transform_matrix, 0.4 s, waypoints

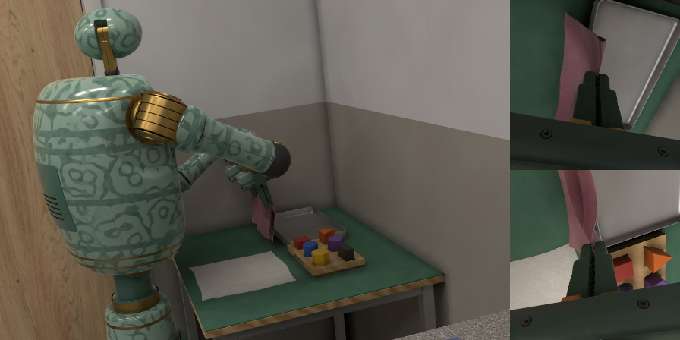R 461 -1 139, 25 -9 -96, 91 -32 26, 3. L 523 158 136, 32 -11 -94, 89 -31 34, 2. Base. Camera -538 -1502 656, 53 82 -22, 82 -56 -12
right matrix: 0.335 0.909 0.248 0.461 0.942 -0.324 -0.088 -0.001 0.000 0.263 -0.965 0.139; gripper: 0.003
left matrix: 0.331 0.887 0.323 0.523 0.944 -0.313 -0.109 0.158 0.004 0.341 -0.940 0.136; gripper: 0.002
base: 0.000 0.000 0.000

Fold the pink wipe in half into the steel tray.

right matrix: 0.336 0.862 0.380 0.518 0.942 -0.310 -0.129 -0.021 0.006 0.401 -0.916 0.108; gripper: 0.005
left matrix: 0.330 0.843 0.424 0.580 0.944 -0.297 -0.144 0.138 0.005 0.448 -0.894 0.105; gripper: 0.005
